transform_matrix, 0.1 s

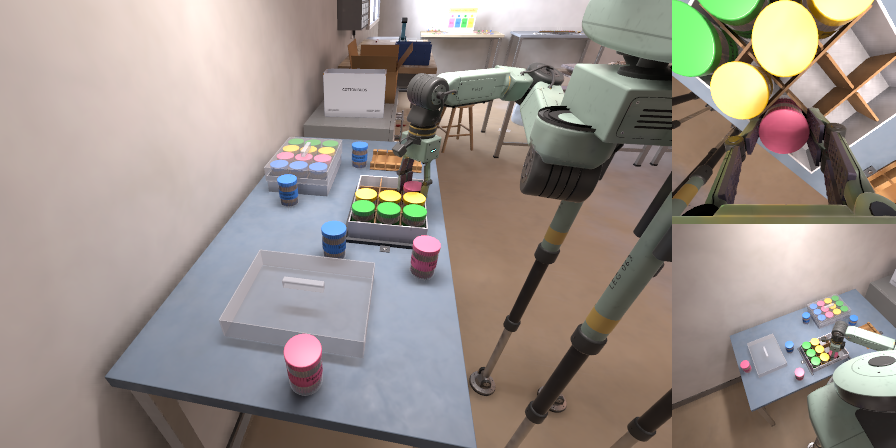R 486 -137 76, 0 0 -100, 73 -69 0, 56. Base. Camera 526 656 506, 18 -80 -58, -98 -21 -1
matrix: 0.687 0.727 -0.001 0.486 0.727 -0.687 -0.003 -0.137 -0.003 0.002 -1.000 0.076; gripper: 0.056
base: 0.000 0.000 0.000

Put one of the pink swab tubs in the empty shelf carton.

matrix: 0.687 0.726 0.001 0.486 0.726 -0.687 -0.003 -0.137 -0.001 0.002 -1.000 0.076; gripper: 0.066
